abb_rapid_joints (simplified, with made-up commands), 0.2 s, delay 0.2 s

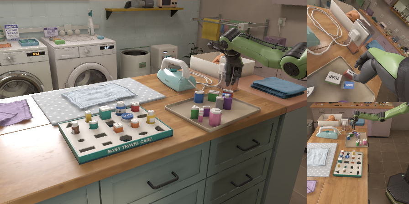R joints 40 40 54 -90 69, 523 -596 93, -1 9 -100, -7 -99 -9, 22, tips 15 28 125, 24 65 125, 7 65 125, -10 40 66. Torso joints 773. Base. Camera 228 544 467, 48 -79 -39, -85 -52 2
MoveAbsJ [39.5,40.0,54.4,-89.7,69.0], v10, fine, tool0;
g_MoveTo 21.9;
Set_thumb [14.7,28.2,124.6];
Set_index [23.9,64.8,125.2];
Set_middle [6.5,65.3,125.4];
Set_ring [-9.8,40.1,66.0];
Set_torso [772.5];
Set_base [0.0,0.0,0.0];

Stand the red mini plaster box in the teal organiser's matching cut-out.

MoveAbsJ [39.5,40.0,54.4,-89.8,69.0], v10, fine, tool0;
g_MoveTo 22.2;
Set_thumb [14.8,28.1,124.6];
Set_index [24.0,65.6,125.2];
Set_middle [6.5,65.8,125.5];
Set_ring [-9.8,40.1,66.2];
Set_base [0.1,0.0,-0.2];
